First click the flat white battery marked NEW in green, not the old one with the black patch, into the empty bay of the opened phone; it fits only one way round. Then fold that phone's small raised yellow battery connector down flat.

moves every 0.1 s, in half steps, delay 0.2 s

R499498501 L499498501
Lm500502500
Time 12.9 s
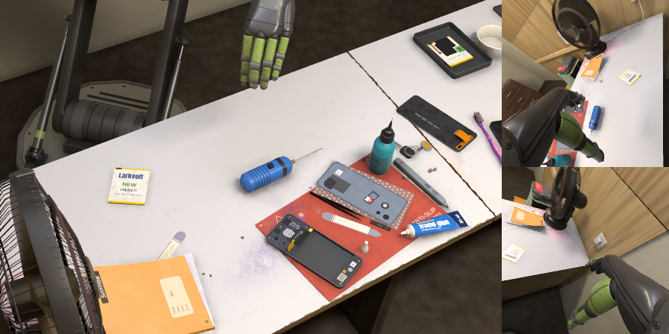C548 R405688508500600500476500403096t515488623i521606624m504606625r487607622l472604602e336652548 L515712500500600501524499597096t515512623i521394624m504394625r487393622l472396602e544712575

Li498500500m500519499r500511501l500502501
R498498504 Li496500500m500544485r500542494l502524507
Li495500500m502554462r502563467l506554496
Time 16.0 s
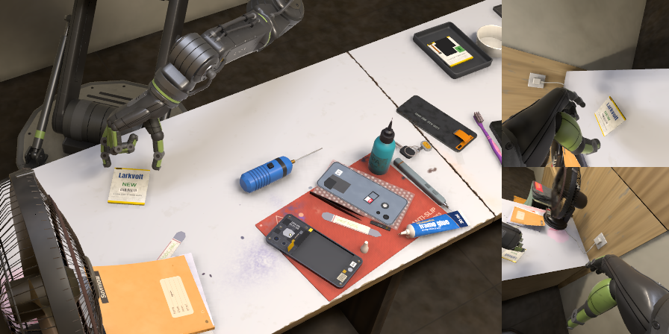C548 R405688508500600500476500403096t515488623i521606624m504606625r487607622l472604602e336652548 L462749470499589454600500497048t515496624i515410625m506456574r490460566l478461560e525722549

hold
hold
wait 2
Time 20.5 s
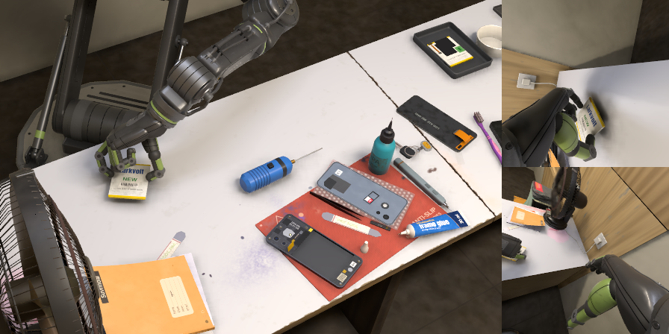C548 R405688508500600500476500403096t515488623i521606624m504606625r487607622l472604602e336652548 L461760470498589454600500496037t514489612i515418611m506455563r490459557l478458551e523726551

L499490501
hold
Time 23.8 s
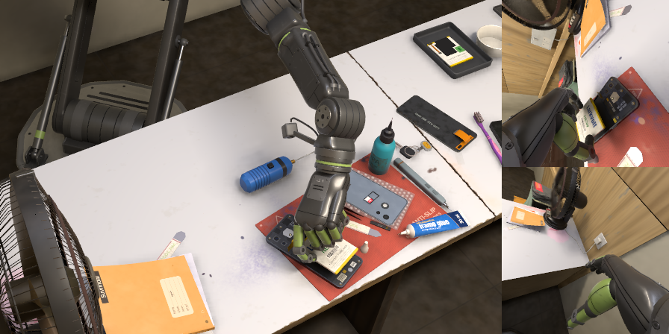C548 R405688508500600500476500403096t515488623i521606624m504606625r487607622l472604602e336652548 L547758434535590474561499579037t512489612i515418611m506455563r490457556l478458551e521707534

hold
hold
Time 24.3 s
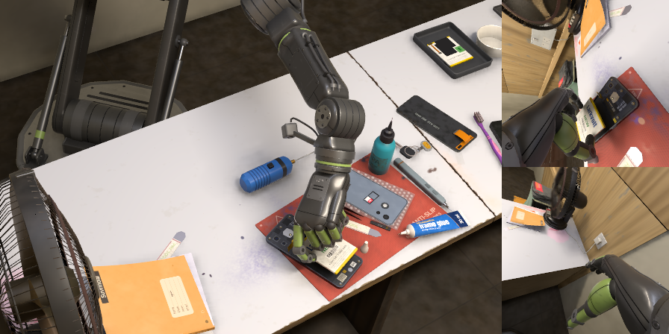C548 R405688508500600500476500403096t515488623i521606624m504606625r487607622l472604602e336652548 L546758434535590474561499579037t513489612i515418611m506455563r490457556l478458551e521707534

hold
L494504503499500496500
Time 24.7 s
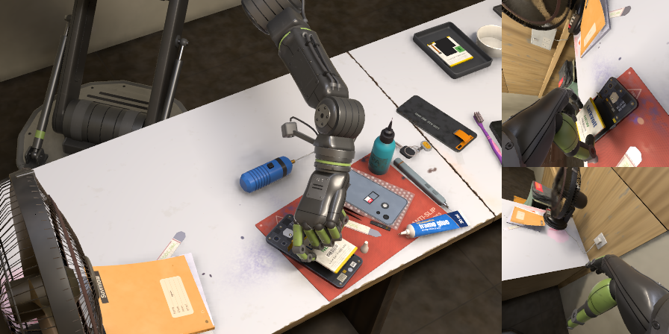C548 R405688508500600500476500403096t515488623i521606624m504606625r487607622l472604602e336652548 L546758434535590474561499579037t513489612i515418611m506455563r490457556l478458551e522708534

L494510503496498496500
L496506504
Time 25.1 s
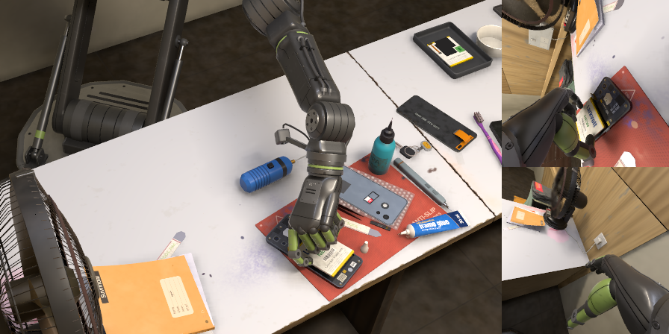C548 R405688508500600500476500403096t515488623i521606624m504606625r487607622l472604602e336652548 L545762434539588472561499580037t513489612i515418611m506455563r490457556l478458551e522711537

L497498503504500507500
hold
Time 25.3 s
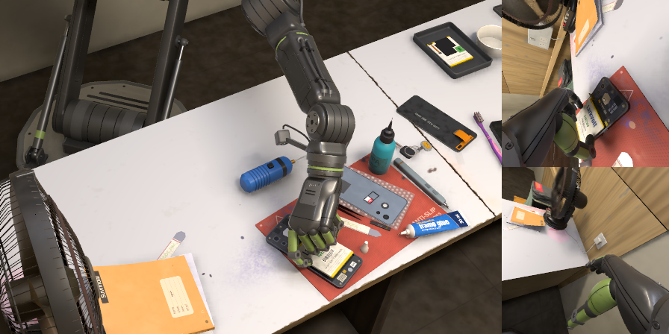C548 R405688508500600500476500403096t515488623i521606624m504606625r487607622l472604602e336652548 L545763435538589473561498579037t513489612i515418611m506455563r490457556l478458551e522711536

L497496503501500501500
hold
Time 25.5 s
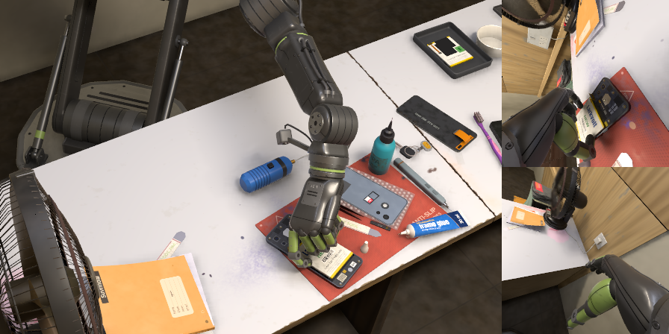C548 R405688508500600500476500403096t515488623i521606624m504606625r487607622l472604602e336652548 L545763435536590474561499580037t513489612i515418611m506455563r490457556l478458551e521710535

hold
L498494504t500486497i502514496
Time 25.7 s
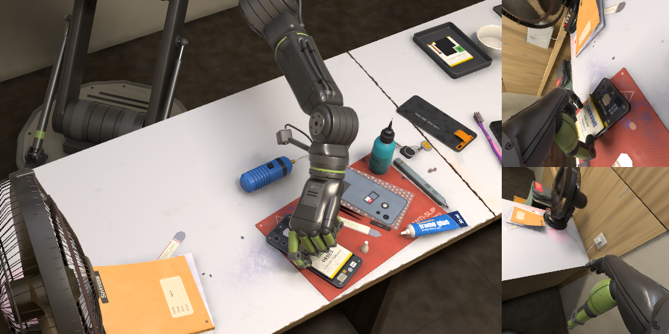C548 R405688508500600500476500403096t515488623i521606624m504606625r487607622l472604602e336652548 L545763434535590475561499579037t513489612i515418611m506455563r490457556l478458551e521709534

L497490506t500495499i501505499
L497486506t500501502i500499502
L496482504t500504505i500496505
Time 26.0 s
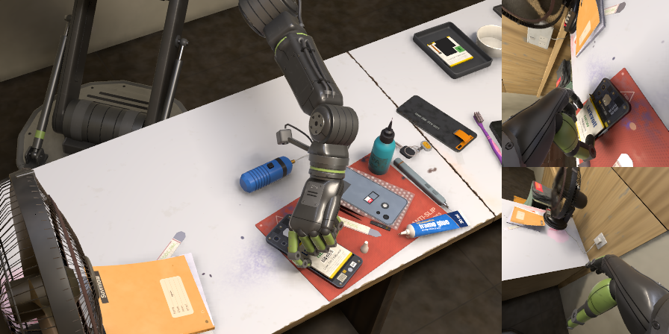C548 R405688508500600500476500403096t515488623i521606624m504606625r487607622l472604602e336652548 L545763434535590475561498579037t513489612i515418611m506455563r490457556l478458551e521709534

L496476504
L497472506t501502502i500498504m500501505r500502504l500501501
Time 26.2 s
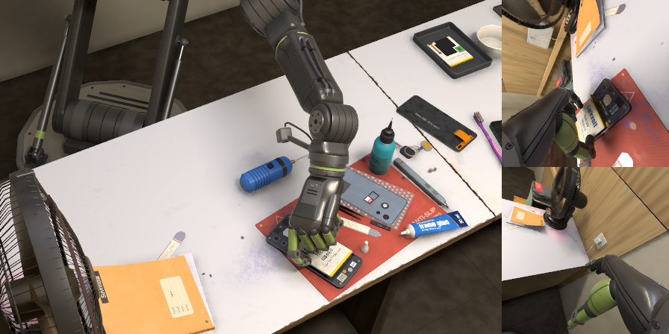C548 R405688508500600500476500403096t515488623i521606624m504606625r487607622l472604602e336652548 L545762435535590475561498579037t513489612i515418612m506455563r490457556l478458551e521709535

L498466504m500502507r500501504l501502505
L500464503t501499500m500501507r500502507l500501504
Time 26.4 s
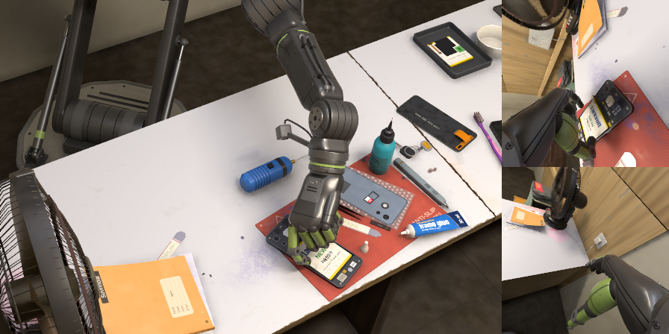C548 R405688508500600500476500403096t515488623i521606624m504606625r487607622l472604602e336652548 L544759435535590475561499579042t513492616i515415616m506455563r490457556l478458551e522709536

L498468504t501499500m500500506l500501503
L498476504r500499503l500500502
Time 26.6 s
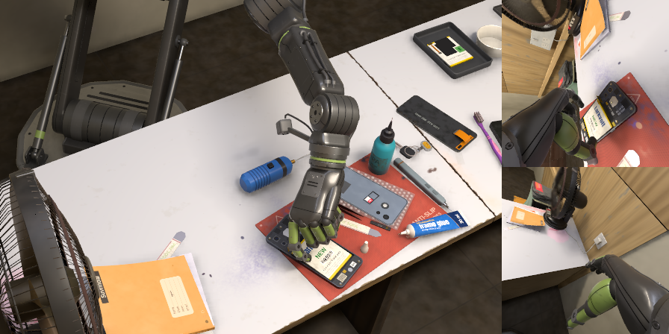C548 R405688508500600500476500403096t515488623i521606624m504606625r487607622l472604602e336652548 L545756435535590475561498580042t514492617i515415618m506456568r490459559l478460553e523709536

Lr500500502
L499494501m500500501r500500502l500500502
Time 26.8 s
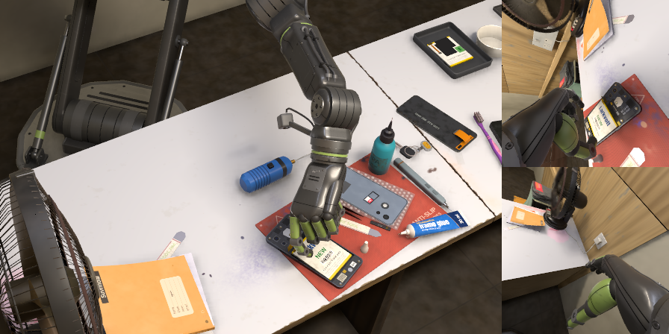C548 R405688508500600500476500403096t515488623i521606624m504606625r487607622l472604602e336652548 L545753435535590475561498579041t515492617i515415618m506457572r490460563l478460555e524708537

hold
Lr500501501l500500502
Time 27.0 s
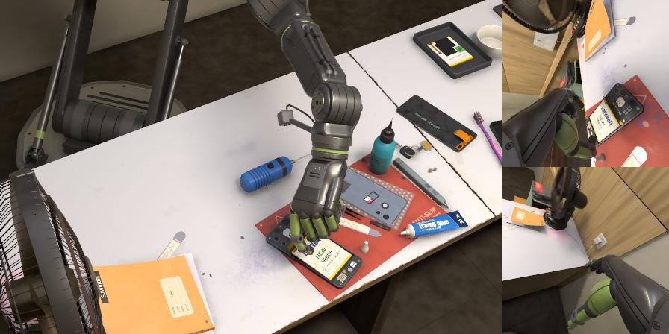C548 R405688508500600500476500403096t515488623i521606624m504606625r487607622l472604602e336652548 L545752435535590475561498579040t515491617i515415618m506457573r490459564l478460557e524707537

Ll501500501
Lt515493502i500491501m500500506r500500502
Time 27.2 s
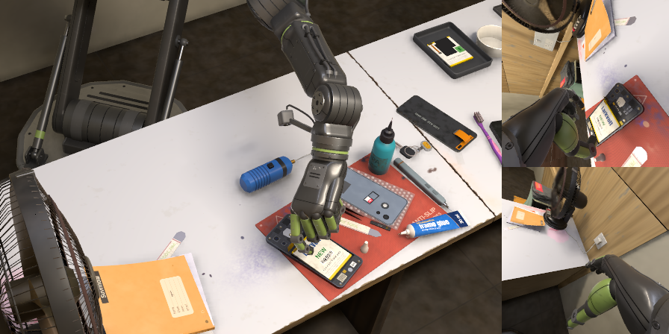C548 R405688508500600500476500403096t515488623i521606624m504606625r487607622l472604602e336652548 L545752435535590475561498579040t515491617i515415618m506457574r490459565l478460558e524707536

Lt541474499i503471498m499490531r499499518l501502505
Lt554452485i506458491m497447551r496477546l497494528
Lt541436469i508459483m498403528r492427547l487461544
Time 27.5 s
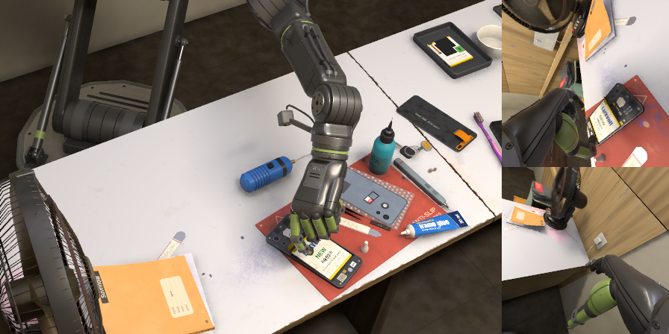C548 R405688508500600500476500403096t515488623i521606624m504606625r487607622l472604602e336652548 L545752435535590475561498579040t519490617i515413618m506457575r490460566l479460559e524707536

Lt507434461i508476485m500404493r493401512l478424524
Lt484450469i506490492r496423484l484426497
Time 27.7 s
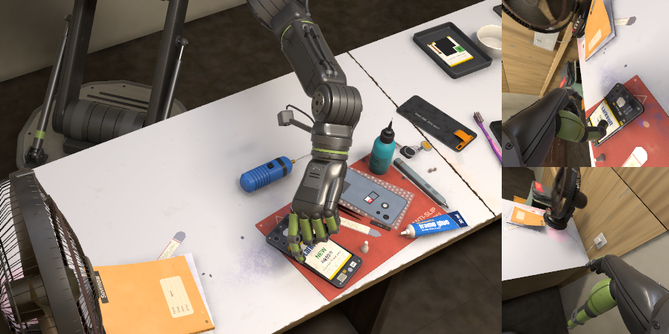C548 R405688508500600500476500403096t515488623i521606624m504606625r487607622l472604602e336652548 L545752435535590475561498579038t556468616i518386616m505443610r489458589l482461569e524707536

Lt482474484i503494494m501489492r501474487l494465489
Lt490495499i498506507m500507505r501497498l499492493
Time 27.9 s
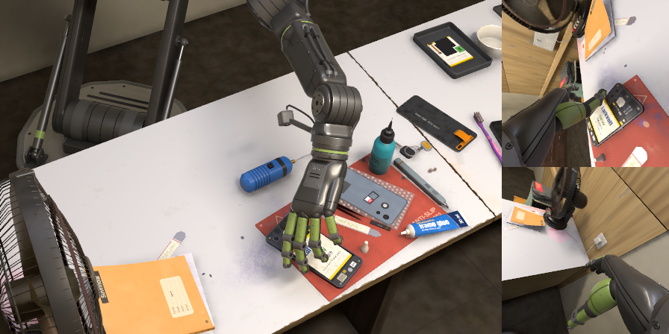C548 R405688508500600500476500403096t515488623i521606624m504606625r487607622l472604602e336652548 L545752435535590475561498579043t577423590i523364604m504366618r483391620l463423606e524707536

Lt495514511i491536524m499543519r501525515l500505504
Lt489529514i491570527m500586501r503568511l507535512
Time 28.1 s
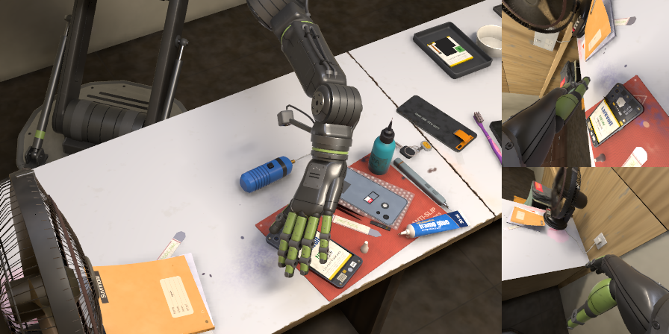C548 R405688508500600500476500403096t515488623i521606624m504606625r487607622l472604602e336652548 L545752435535590475561498579028t562398574i526361601m505350606r483361603l458384592e524707536

Lt478540508i496578514m502590465r506591475l516570495
Lt469541496i499551501m502555450r506566449l517566465
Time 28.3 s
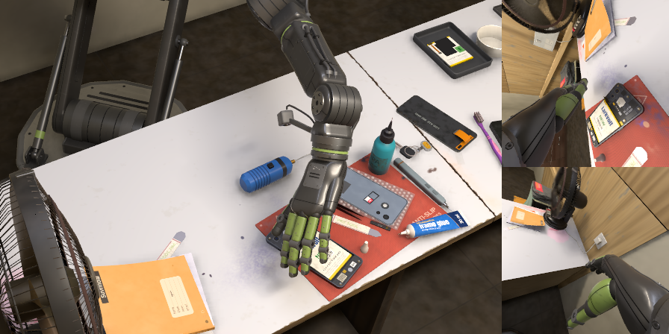C548 R405688508500600500476500403096t515488623i521606624m504606625r487607622l472604602e336652548 L545752435535590475561498579018t558402579i522371612m504366617r483368609l458385593e524707536

Lt477528493i500522497r503526457l504536460
Lt486517495l505508476
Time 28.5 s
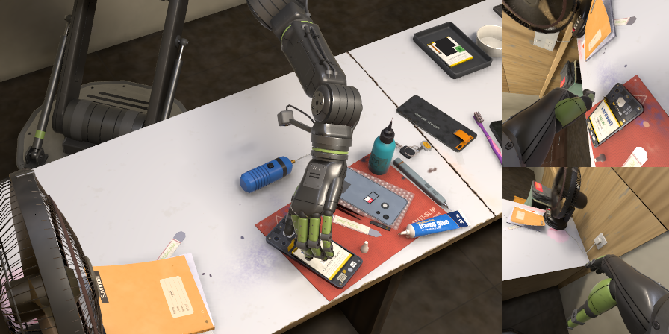C548 R405688508500600500476500403096t515488623i521606624m504606625r487607622l472604602e336652548 L545752435535590475561498579000t546425588i517426629m504440609r487435613l473425604e524707536

Li500504499m500501497r500501494l504500494
L498496504499498501500t497502499r500500496l502500495
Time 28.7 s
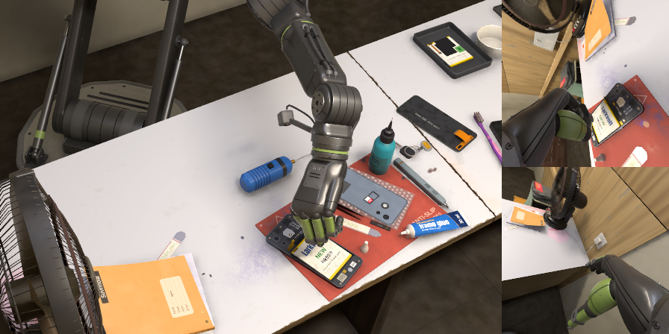C548 R405688508500600500476500403096t515488623i521606624m504606625r487607622l472604602e336652548 L545752435535590475561498579000t529449584i516446626m506456577r490460573l475461570e524707536

L500500503498490510500t498502499i501504499r500499497
L503506503496482520500t499501499
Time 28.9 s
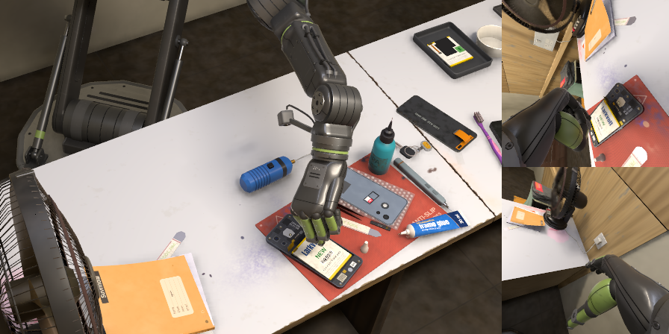C548 R405688508500600500476500403096t515488623i521606624m504606625r487607622l472604602e336652548 L545752435535590475561498579000t523454581i517448626m506456575r490460569l477462564e524707536

L503510503490476525500l500500499
L504512502488470528500
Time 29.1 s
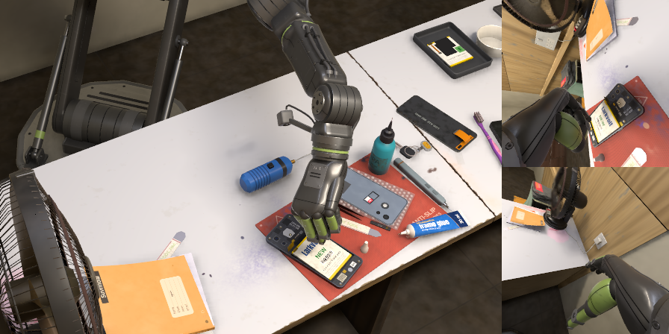C548 R405688508500600500476500403096t515488623i521606624m504606625r487607622l472604602e336652548 L545752435533591475558501581000t522455581i517450625m506457575r490460567l478461561e524708537

L506510503486468529500
L504512504485470528500
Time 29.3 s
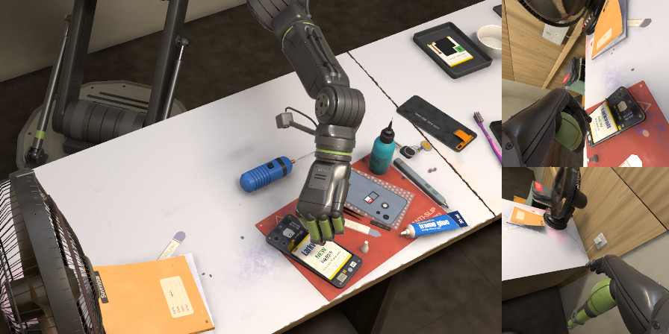C548 R405688508500600500476500403096t515488623i521606624m504606625r487607622l472604602e336652548 L545754435527593475550508586000t521456580i517452625m506457575r490460566l478461560e525709538

L501516504485472522500
L500518503487474518500
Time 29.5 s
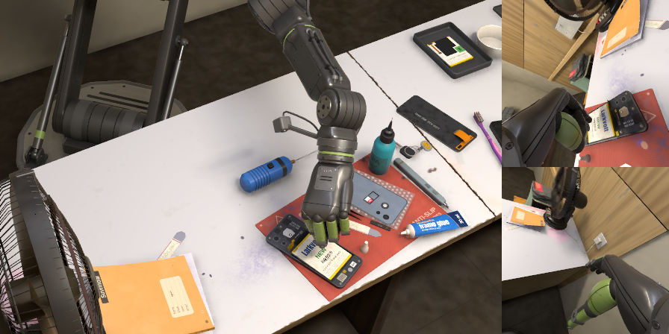C548 R405688508500600500476500403096t515488623i521606624m504606625r487607622l472604602e336652548 L545755435519595474538518591000t521456580i518452625m506457575r490460566l478461560e525712540

L500516503490484509500
L499512501
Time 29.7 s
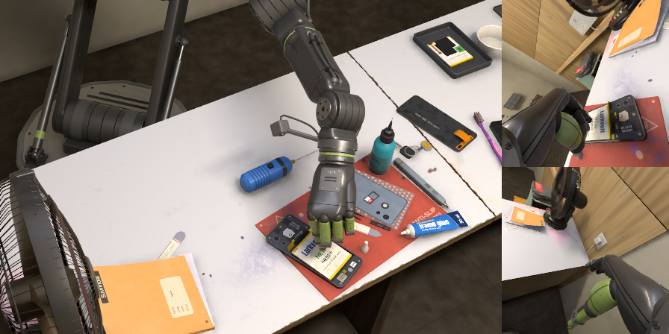C548 R405688508500600500476500403096t515488623i521606624m504606625r487607622l472604602e336652548 L546757435514594470526526593000t521456580i518452625m506457575r490460566l478461560e526715543

L499504501
hold
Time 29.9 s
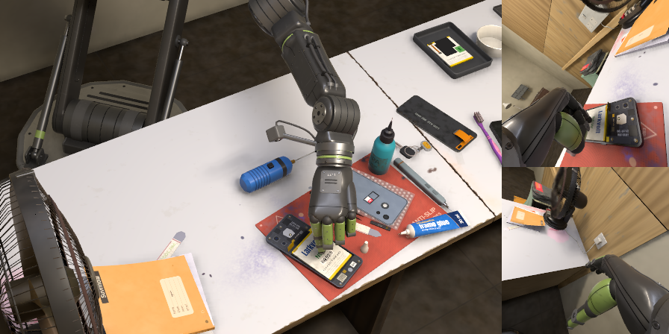C548 R405688508500600500476500403096t515488623i521606624m504606625r487607622l472604602e336652548 L546760435512594467518530594000t521456580i518452625m506457575r490460566l478461560e525718545

L498500504
hold
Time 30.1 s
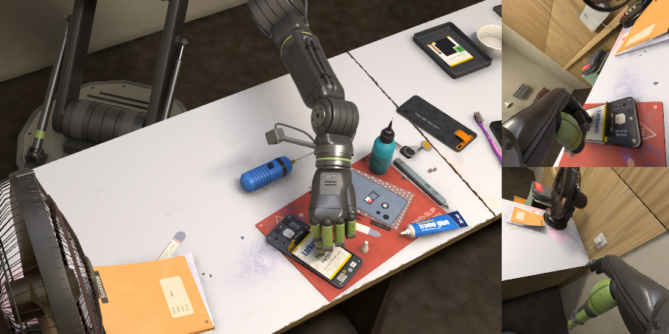C548 R405688508500600500476500403096t515488623i521606624m504606625r487607622l472604602e336652548 L546760435512594467518531593000t521456580i518452625m506457575r490460566l478461560e525718545

Li499500500
L501500501i499501500
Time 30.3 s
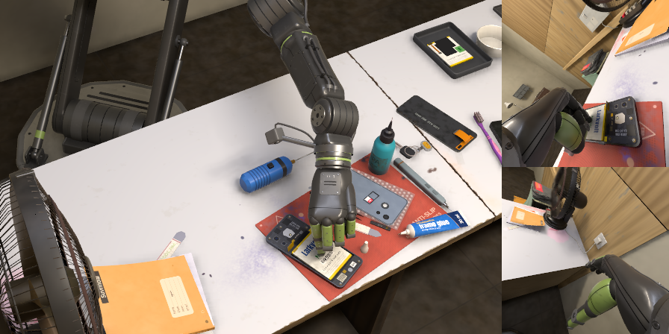C548 R405688508500600500476500403096t515488623i521606624m504606625r487607622l472604602e336652548 L546760435512594467518531593000t521456580i518452625m506457575r490460566l478461560e525718545

L503500500
hold
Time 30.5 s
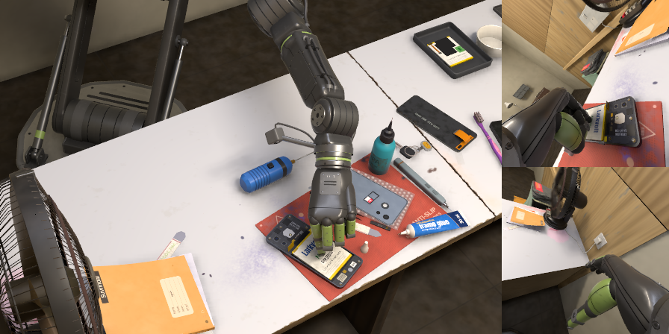C548 R405688508500600500476500403096t515488623i521606624m504606625r487607622l472604602e336652548 L546761435512594467518531593000t521456580i517452625m506457575r490460566l478461560e525718545

L499500501i500501500
Li499500500
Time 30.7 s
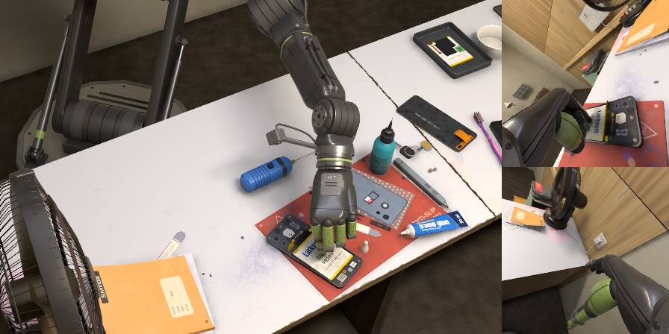C548 R405688508500600500476500403096t515488623i521606624m504606625r487607622l472604602e336652548 L546761435512594467518531593000t521456580i517452624m506457575r490460566l478461560e525718544

hold
Li500499500
hold
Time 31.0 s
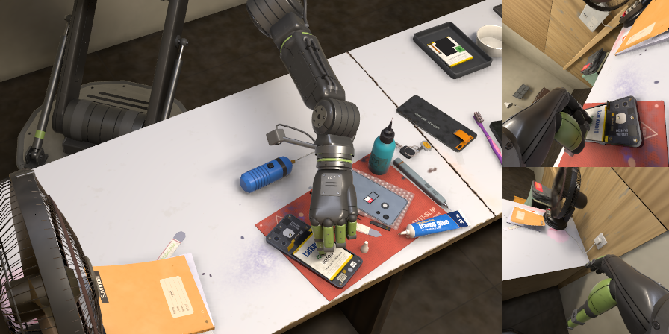C548 R405688508500600500476500403096t515488623i521606624m504606625r487607622l472604602e336652548 L546761435512594467518531593000t521456580i517453624m506457575r490460566l478461560e525718544

hold
Li499498501
Li499499500
L500504503i499498501
L500510503i499497501
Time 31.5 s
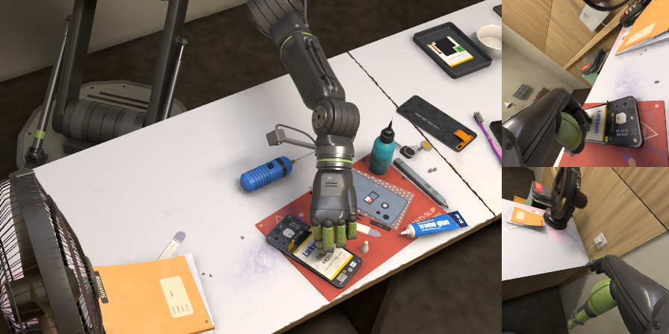C548 R405688508500600500476500403096t515488623i521606624m504606625r487607622l472604602e336652548 L546761435512594467518531593000t521456580i517454624m506457575r490460566l478461560e525718544

L498516504i499497501
L497522503i499497501
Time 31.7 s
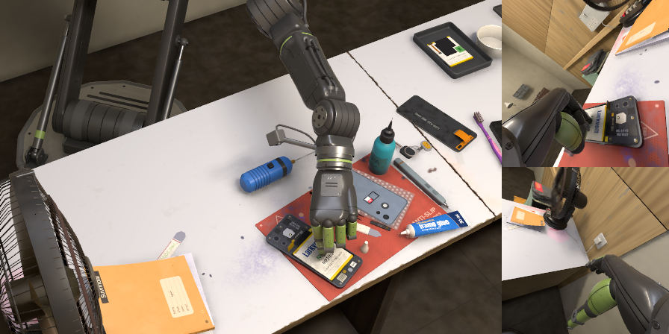C548 R405688508500600500476500403096t515488623i521606624m504606625r487607622l472604602e336652548 L546761434512593466518531593000t521456580i517454624m506457575r490460566l478461560e524717544

L497526503i499497501
L497530503
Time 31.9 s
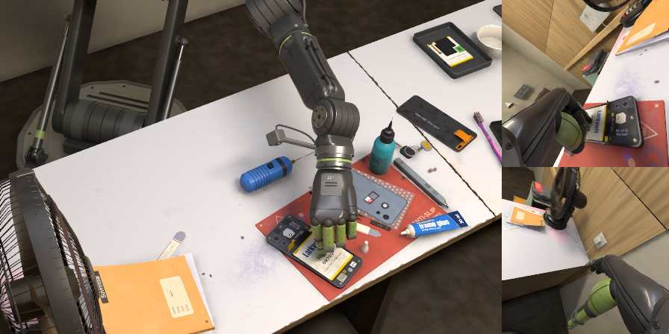C548 R405688508500600500476500403096t515488623i521606624m504606625r487607622l472604602e336652548 L546761435512593466518532593000t521456580i517453624m506457575r490460566l478461560e524718544

hold
Li499496501
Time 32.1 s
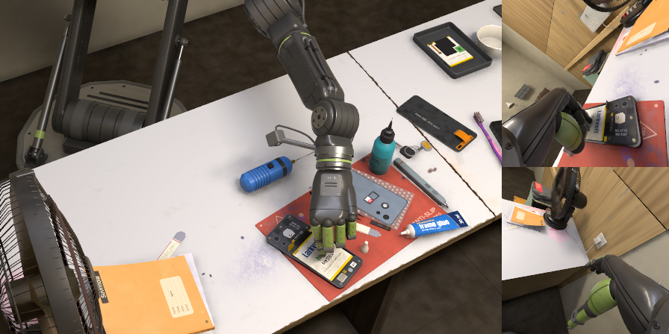C548 R405688508500600500476500403096t515488623i521606624m504606625r487607622l472604602e336652548 L546761434512593465517533593000t521456580i517453624m506457575r490460566l478461560e524718543

hold
hold
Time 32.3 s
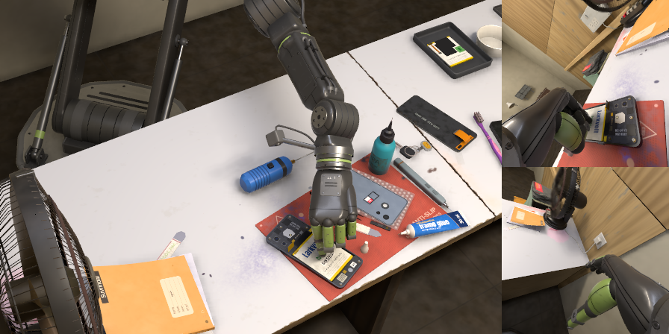C548 R405688509500600500476500403096t515488623i521606624m504606625r487607622l472604602e336652548 L546761435512593465517533593000t521456580i517453624m506457575r490460566l478461560e524718543

Li499495502
hold
L497526503
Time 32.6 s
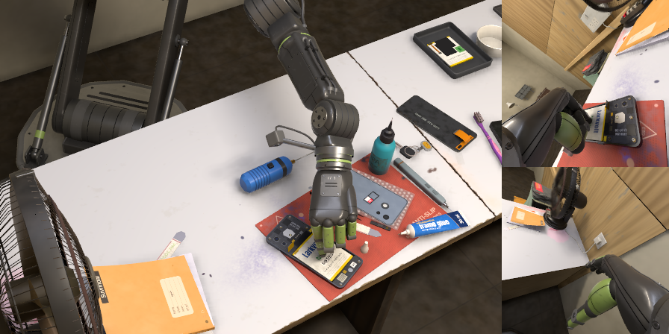C548 R405688508500600500476500403096t515488623i521606624m504606625r487607622l472604602e336652548 L546761434512593465517533593000t521456580i517454624m506457575r490460566l478461560e524718543

L497514503
L497496503i499497501
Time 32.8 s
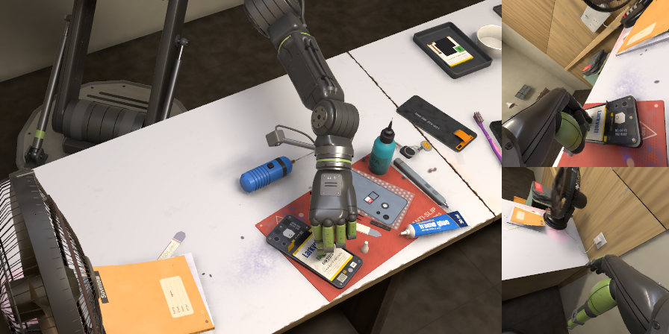C548 R405688509500600500476500403096t515488623i521606624m504606625r487607622l472604602e336652548 L546761435512593465517533593000t521456580i517453624m506457575r490460566l478461560e524718543

L494476503
L486460505i499498501
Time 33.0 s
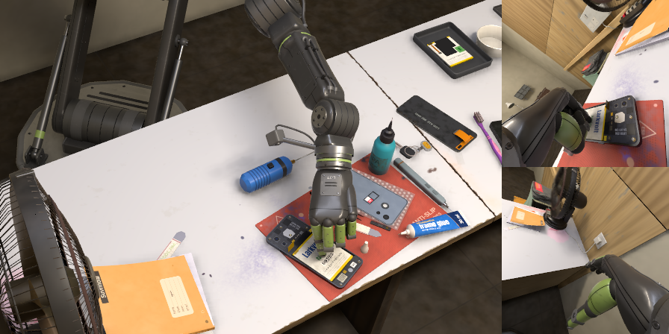C548 R405688508500600500476500403096t515488623i521606624m504606625r487607622l472604602e336652548 L546761435512593466518532593000t521456580i517451625m506457575r490460566l478461560e524718544

L464464514i500502500
L444480522
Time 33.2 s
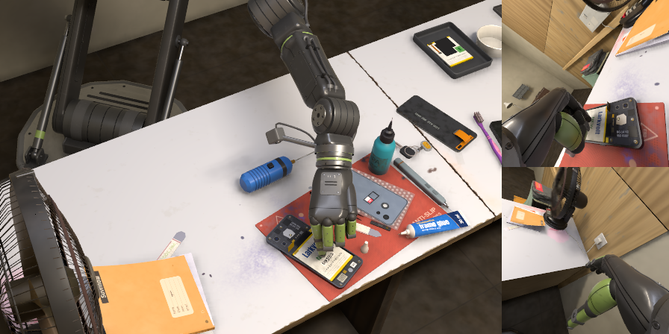C548 R406688507500600500476500403096t515488623i521606624m504606625r487607622l472604602e336652548 L546759434512594467518531594000t521456580i517449625m506457575r490460566l478461560e525717544

L438494521i500502499
L445500518
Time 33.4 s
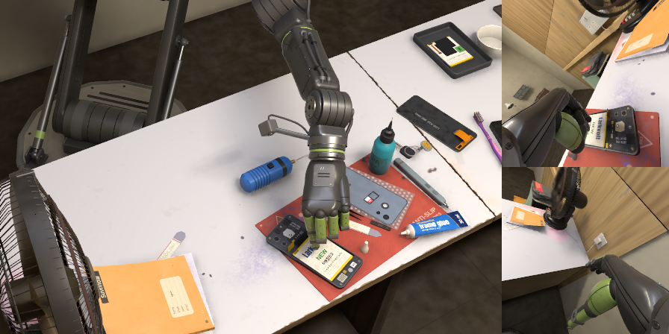C548 R405688508500600500476500403096t515488623i521606624m504606625r487607622l472604602e336652548 L541756436512594467518531593000t521456580i517451625m506457575r490460566l478461560e527718547

L458504514i500502500
L473502509
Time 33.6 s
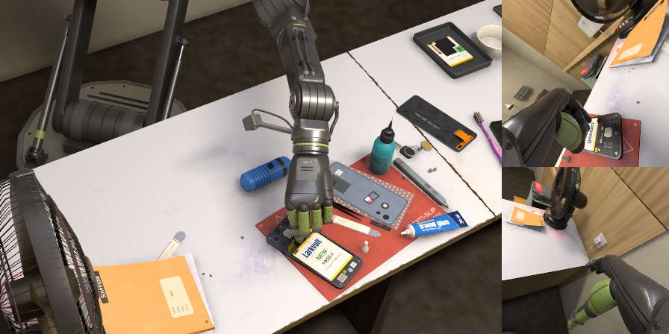C548 R405688508500600500476500403096t515488623i521606624m504606625r487607622l472604602e336652548 L534755438512594467518531593000t521456580i517452624m506457575r490460566l478461560e528720551

L486500505
Li500499500
